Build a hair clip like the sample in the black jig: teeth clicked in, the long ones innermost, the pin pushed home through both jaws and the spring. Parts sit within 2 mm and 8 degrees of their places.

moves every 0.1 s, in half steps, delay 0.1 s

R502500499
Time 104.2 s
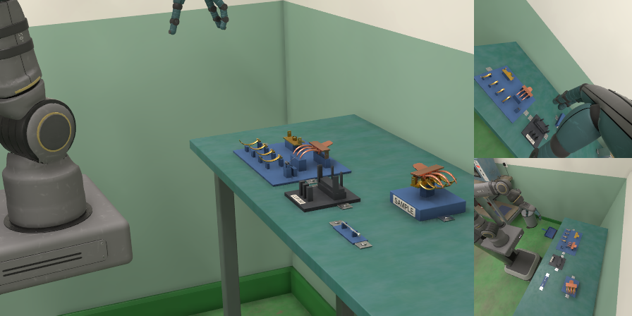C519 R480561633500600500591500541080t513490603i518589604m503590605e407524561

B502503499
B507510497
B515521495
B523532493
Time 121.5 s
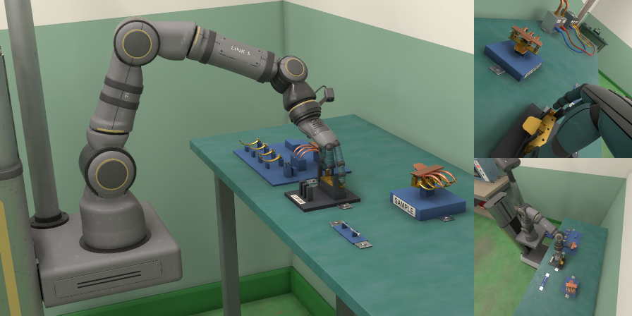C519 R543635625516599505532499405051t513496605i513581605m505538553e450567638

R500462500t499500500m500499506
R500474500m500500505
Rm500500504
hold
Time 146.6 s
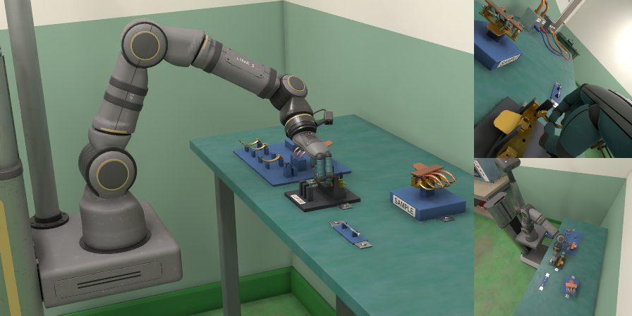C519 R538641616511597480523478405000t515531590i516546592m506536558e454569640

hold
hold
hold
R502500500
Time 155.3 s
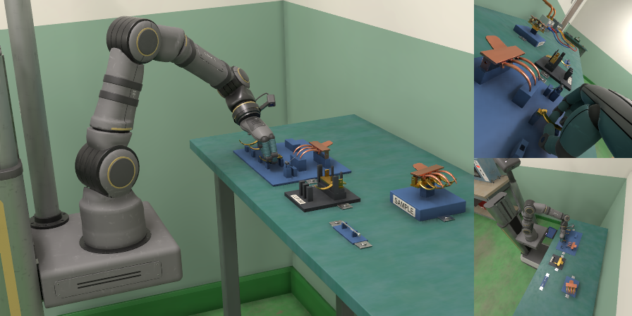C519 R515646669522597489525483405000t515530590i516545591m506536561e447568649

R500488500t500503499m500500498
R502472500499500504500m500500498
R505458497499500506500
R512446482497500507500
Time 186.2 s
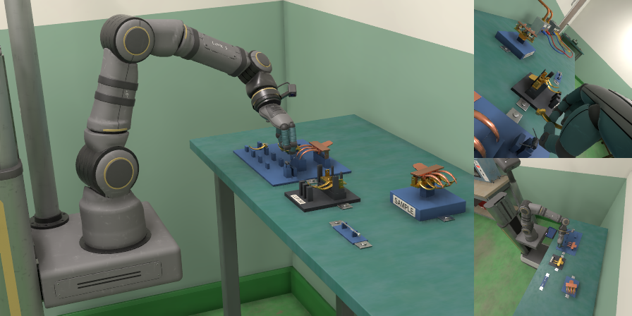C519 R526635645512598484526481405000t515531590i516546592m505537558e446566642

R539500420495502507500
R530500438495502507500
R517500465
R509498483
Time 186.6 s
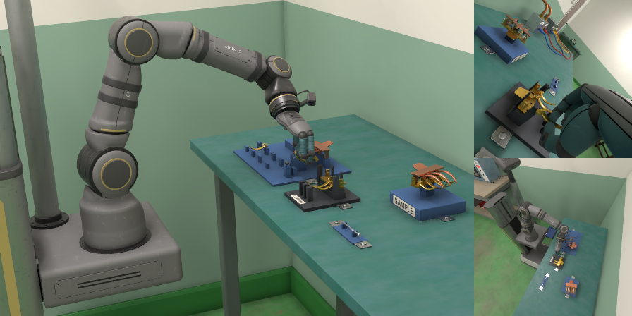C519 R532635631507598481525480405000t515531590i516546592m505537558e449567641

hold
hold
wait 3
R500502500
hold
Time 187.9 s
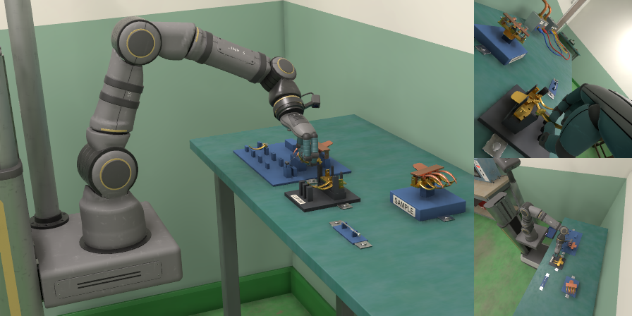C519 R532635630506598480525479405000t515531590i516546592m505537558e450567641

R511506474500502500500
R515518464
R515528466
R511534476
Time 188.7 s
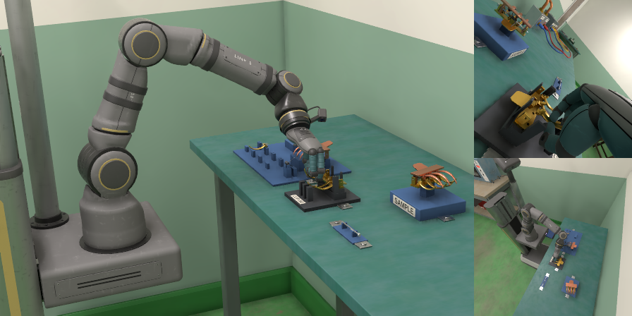C519 R535641624506598480524479405000t515531590i516546592m505537558e453568641

R500504500
hold
hold
R504500501
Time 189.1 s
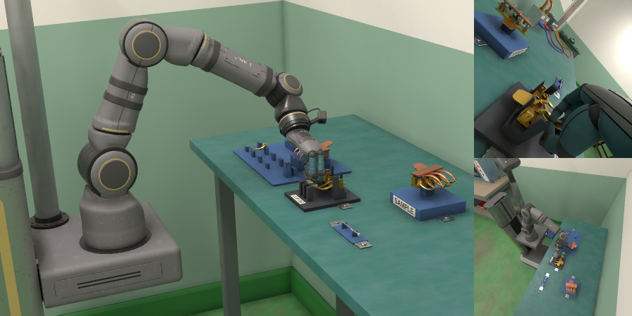C519 R534642624506598480525479405000t515531590i516546592m505537558e453569642

R506500503
hold
R504502501
R502502498
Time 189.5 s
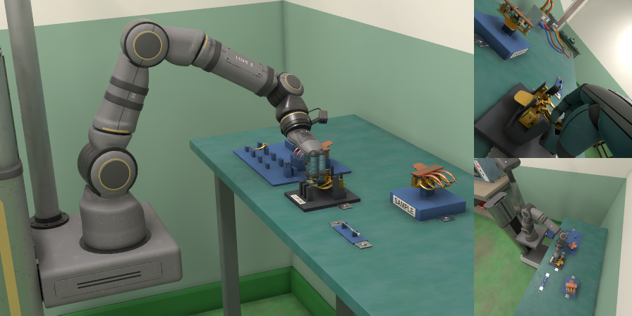C519 R535642625506598480524479405000t515532590i516545592m505537558e453569642

R503502496
R503502496
R503502496
hold
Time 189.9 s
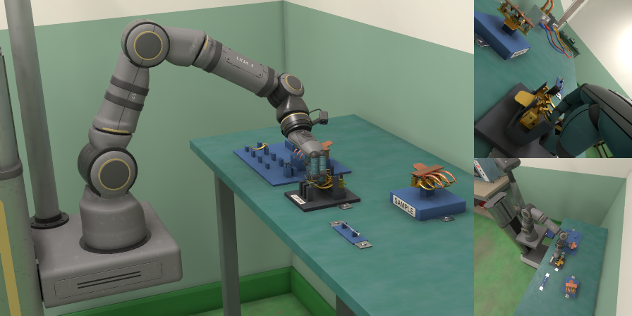C519 R535642624506598480525479405000t515532590i516545592m505537558e454569642

R502500500
hold
hold
R500500500
hold
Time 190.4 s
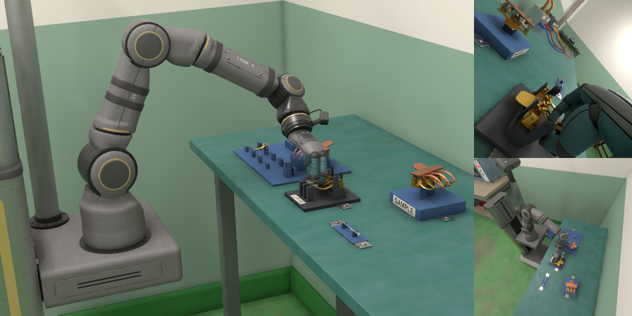C519 R536642624506598480525479405000t515532590i516545592m505537558e454569642

hold
R498498502496500511500
R494494501494500519500
R496496501494500519500
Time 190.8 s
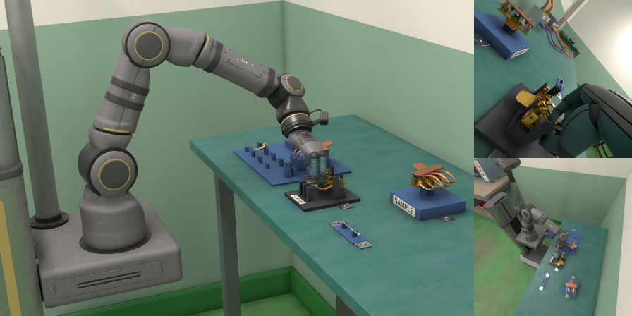C519 R535642624505598480525479405000t515532590i516545592m505537558e454569642

R496498499496500511500
R500500498
hold
R503500496
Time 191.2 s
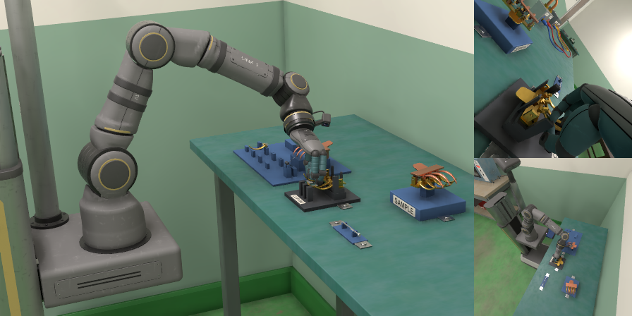C519 R534642624497597477526479406000t515532590i516545592m505537558e456570643

hold
hold
hold
R502500502
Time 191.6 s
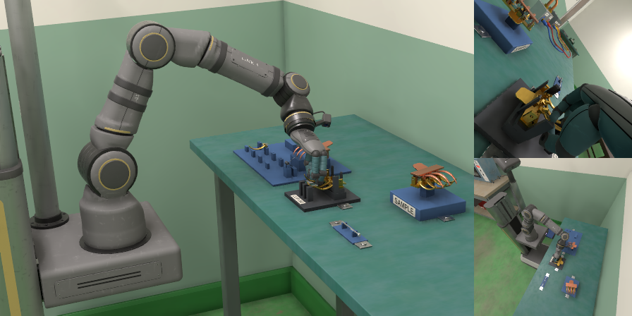C519 R535642624497597477527479406000t515532590i516545592m505537558e456570643

R502502502
hold
hold
R500500498
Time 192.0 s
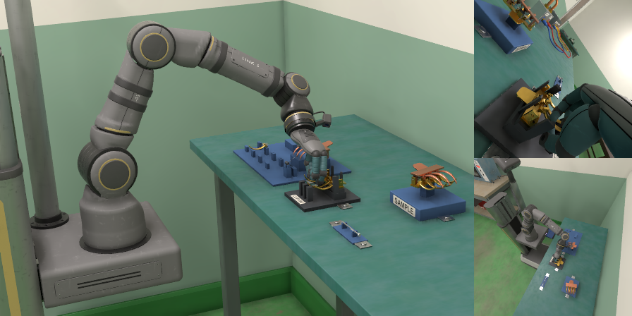C519 R535642624497597477527479406000t515532590i516545592m505537558e456570643

hold
hold
hold
R502500500
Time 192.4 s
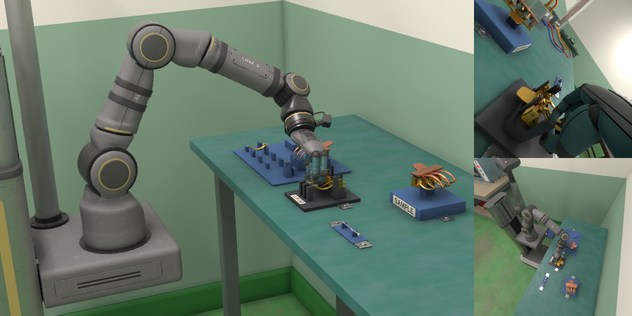C519 R535642624497597477527479406000t515532590i516545592m505537558e456570643

hold
R502500498
R502500498
hold
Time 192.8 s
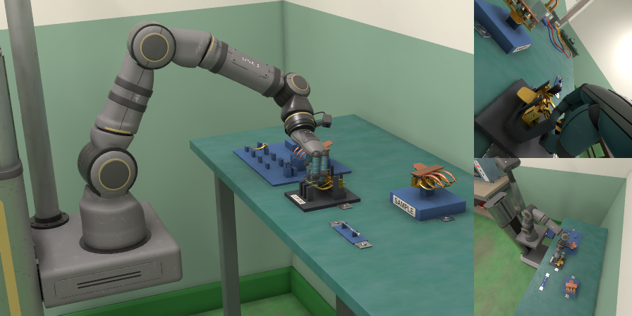C519 R535642624497597477527479406000t515532590i516545592m505537558e457570643

hold
R500502500
hold
hold
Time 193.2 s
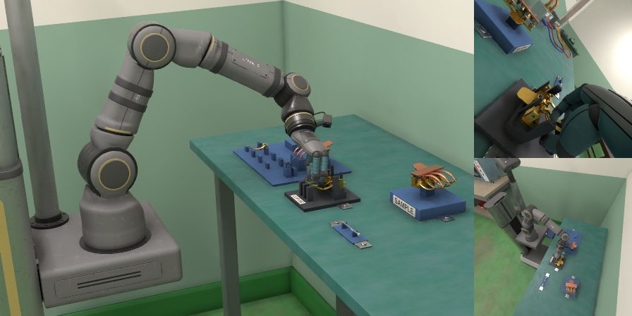C519 R535642624497597477527479406000t515532590i516545592m505537558e457570643

hold
hold
hold
R500498498
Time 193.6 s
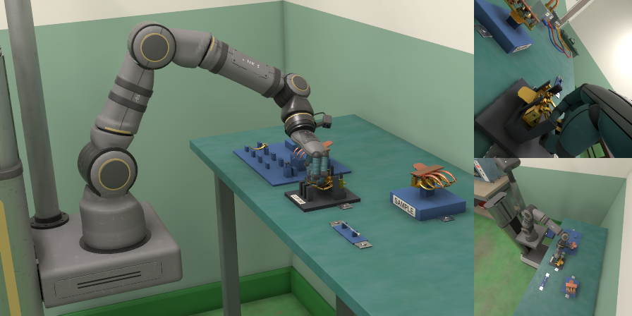C519 R535643624497597477527479406000t515532590i516545592m505537558e457570643

hold
R501500496
hold
hold
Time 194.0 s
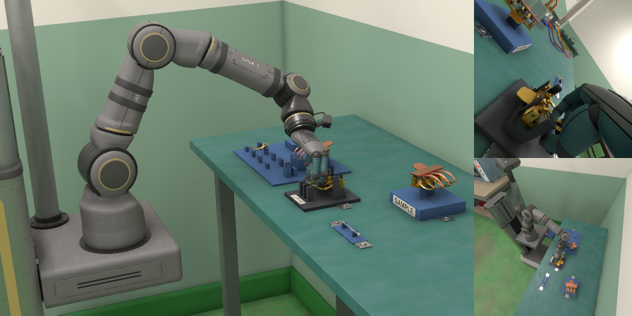C519 R535643624497597477527479406000t515532590i516545592m505537558e457570643

R502500498
hold
hold
hold
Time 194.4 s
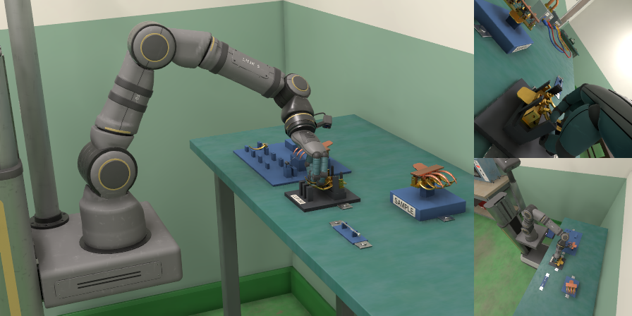C519 R535643624497597477527479406000t515532590i516545592m505537558e457570643

R500502500498500489500
R500504500496500477500
R498506500494500468500
R500506500494500466500
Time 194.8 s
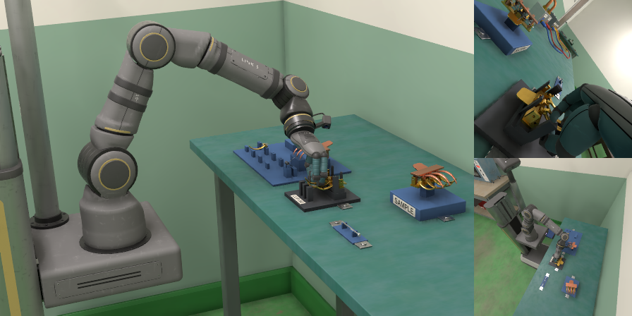C519 R535643624502597476526477406000t515532590i516545592m505537558e456570643

R500504500497500475500
Ri500499500
Rt500501500
Rt500499500i500501500
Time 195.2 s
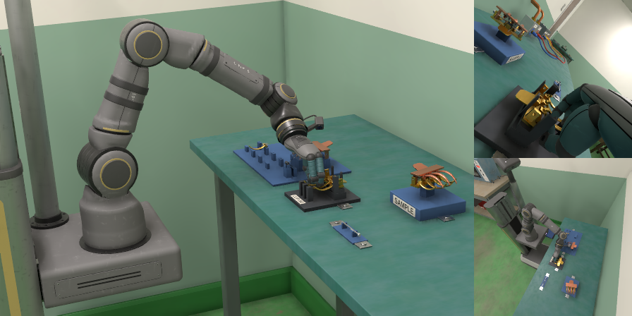C519 R535644624517595474521470407000t515532590i516546592m505537558e453569643

Rt500498500
Rt500498500i500502500
Rt500497500i499503500
Rt500496500i499504500
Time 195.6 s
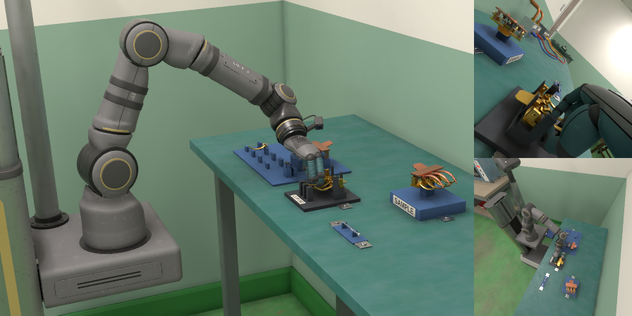C519 R535644624517595474521470407000t515530591i516547592m505537558e453569643

Rt500498500
Ri500503500
hold
Ri500502500
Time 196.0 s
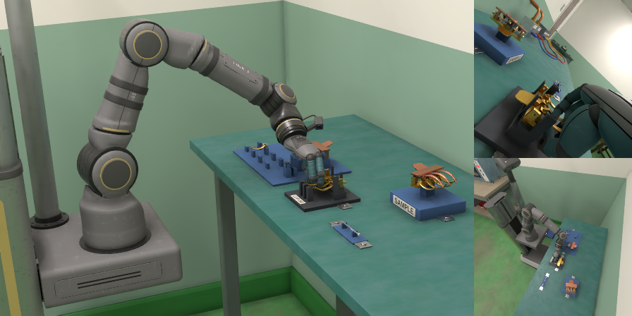C519 R535644624517595474521470407004t515527590i515550592m505537558e453569643

R500496498
R500490498
R500484498
R500478500
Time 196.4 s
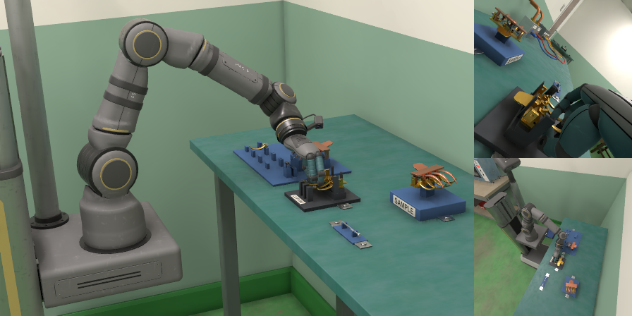C519 R535643624517595473521470407004t515527591i515552591m505537558e453569643

R499466504502500500500m500500502
R495458513m500500503
R482460541504500499500m500500503
R468470571506500499500m500500503
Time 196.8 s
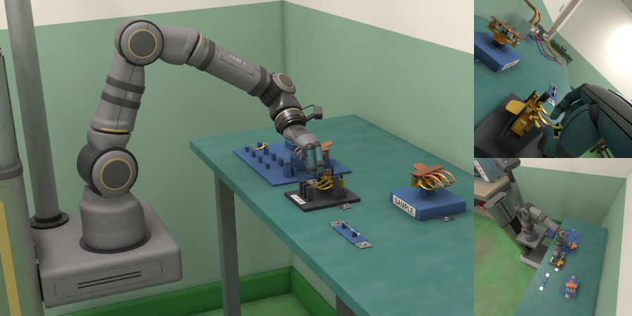C519 R535637625517595474521471407004t515527591i515552592m505537560e451568642

R457482600507500497500
R450492615506500499500
R447496620506500499500
R446500622506500499500
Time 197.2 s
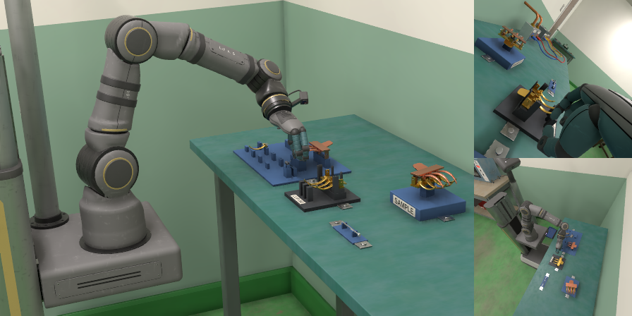C519 R528634641519596478521474406004t515527591i515552592m505537562e447567643

R446500622506500499500
R446500624506500499500
R446500624506498499500
R446500624506498499500
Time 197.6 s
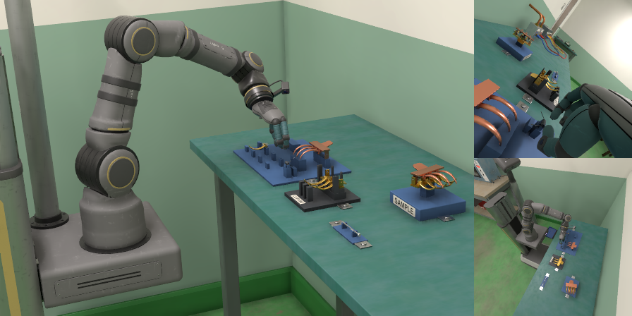C519 R520634662520596481521477405004t515527591i515552592m505537562e447568647

R447500622506500499500
R450504617506500499500
R457518600506500499500
R465536577506500499500
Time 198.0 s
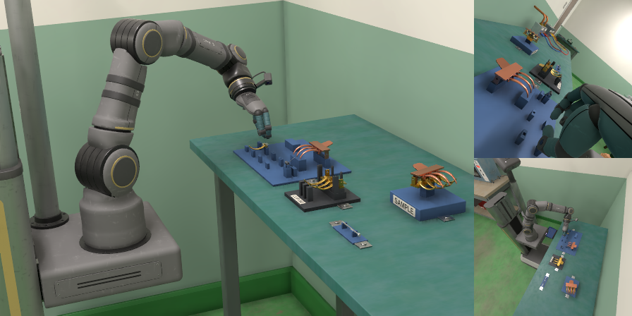C519 R511635684521597484521480404004t515527591i515552592m505537562e449571656

R479544545506500499500
R490544521506500499500
R497528506
R500514500
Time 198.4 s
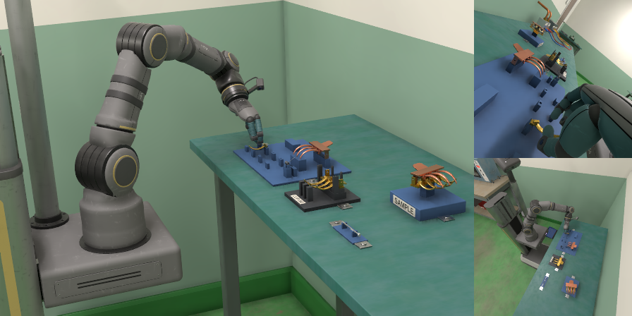C519 R508641690521597487521482404004t515527591i515552592m505537562e450573659

R500504498502500500500
hold
hold
hold
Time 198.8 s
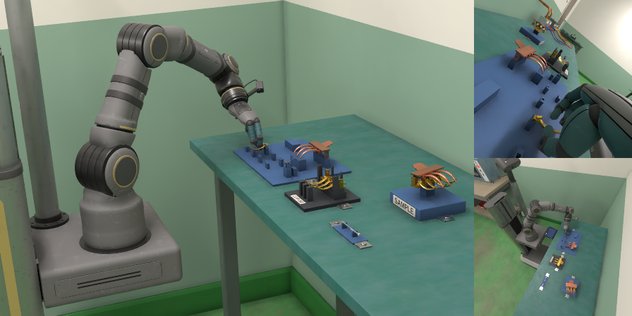C519 R508643691521597488521483404004t515527591i515552592m505537562e450573660

hold
hold
R502498498
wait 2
R502506498
R502514498500498500500
R502518498
R502516498
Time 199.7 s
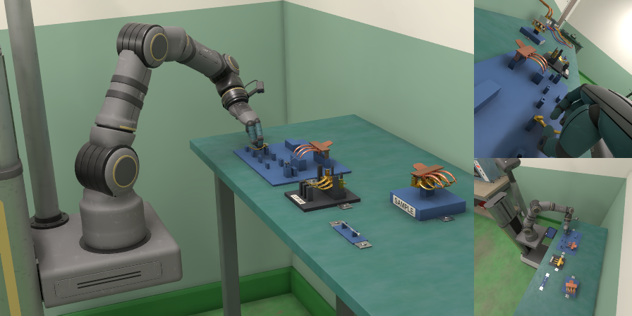C519 R508644690521597488521483404004t515527591i515552592m505537562e451573660

hold
hold
hold
hold
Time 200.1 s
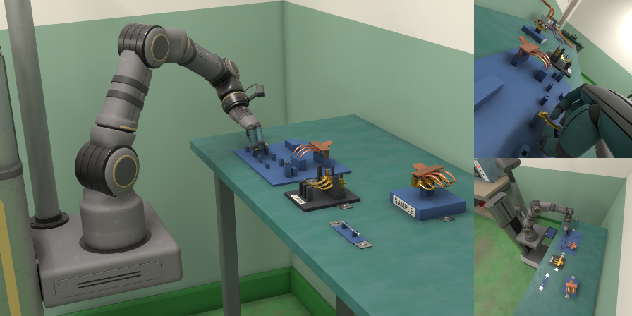C519 R508645690521597488522483404004t515527591i515552592m505537562e451574660

R500502500
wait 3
Rt500505500i500495500
hold
Ri500495500
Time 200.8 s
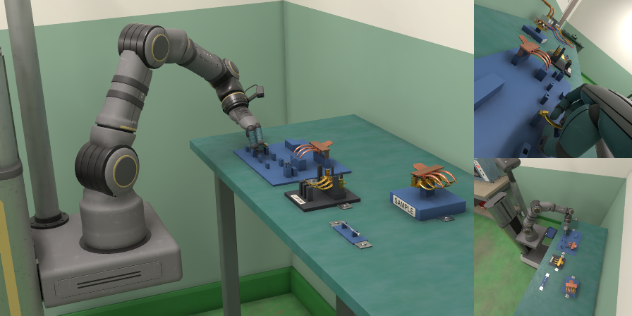C519 R508646691521597488522483404001t515529591i515550592m505537562e451574660

Rt500503500i501495500
Rt500498499i500499499
Rt500500498i500498498m500500499
R500498500m500500497
